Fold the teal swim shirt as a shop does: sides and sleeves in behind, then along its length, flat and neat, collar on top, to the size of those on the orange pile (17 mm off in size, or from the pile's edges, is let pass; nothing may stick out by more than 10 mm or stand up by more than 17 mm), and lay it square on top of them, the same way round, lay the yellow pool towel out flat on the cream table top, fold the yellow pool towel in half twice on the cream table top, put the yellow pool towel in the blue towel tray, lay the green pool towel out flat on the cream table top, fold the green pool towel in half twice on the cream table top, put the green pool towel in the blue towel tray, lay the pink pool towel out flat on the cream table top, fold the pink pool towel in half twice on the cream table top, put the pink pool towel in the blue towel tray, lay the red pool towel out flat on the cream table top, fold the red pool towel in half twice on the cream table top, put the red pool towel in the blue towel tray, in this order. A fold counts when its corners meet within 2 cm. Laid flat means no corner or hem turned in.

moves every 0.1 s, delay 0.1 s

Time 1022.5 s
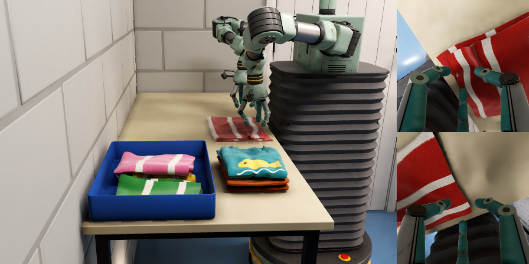C518 R546607679502600500579498562053t500466646i530518646m470517647e526532745 L552610622508600501402508483053t500534646i530482647m470483646e546517561

R502496485499476502500e495487480 L487491494499490505500e506491494
R502496484499476502500 L487492494499489505500
R503497483500475501500 L486492494499489504500
R503497482500475501500 L486493494499489504500
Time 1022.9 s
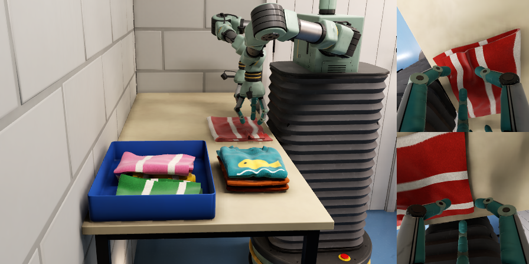C518 R546606675500600500560500580053t500466646i530518646m470517647e525528739 L547607620502600500404502472053t500535647i530482647m470483646e548515559

R504497481500475500500 L486494494499489503500
R504497481500475500500 L486495495500490502500
R505497480500475500500 L485496495500490501500
R505497479500474500500 L485497496500490500500
